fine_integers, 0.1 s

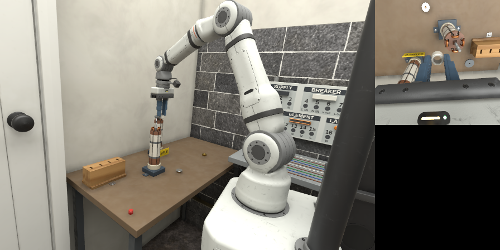R 554 -195 282, -1 0 -100, 15 99 0, 23. Base. Camera 42 585 450, 42 -88 -23, -89 -45 9
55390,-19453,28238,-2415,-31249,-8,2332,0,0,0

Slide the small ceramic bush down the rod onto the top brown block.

55847,-16839,29510,-2410,-31243,-90,1344,11,-2,-1
